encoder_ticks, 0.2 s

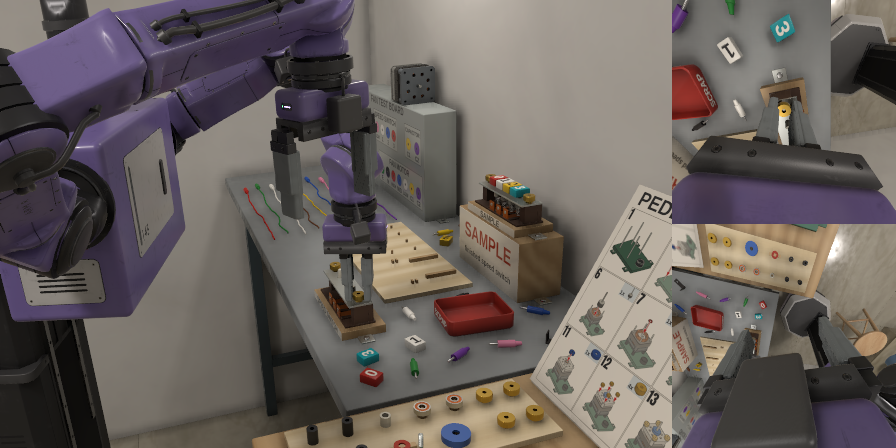R joints 155 54 53 110 87 121 -126, 410 -247 313, 1 0 -100, -76 -65 0, 94. L joints 117 13 61 101 92 77 -42, 435 -7 73, 0 -1 -100, -100 10 0, 19. Torso joints 697. Base. Camera 442 -968 545, -3 94 -35, 100 1 -6
3817,2664,2653,3297,3033,3427,618,94,3378,2201,2746,3199,3097,2924,1575,19,697,0,0,2048

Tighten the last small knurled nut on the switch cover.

3816,2663,2654,3297,3033,3427,618,94,3375,2204,2750,3203,3087,2927,1182,9,696,0,0,2048
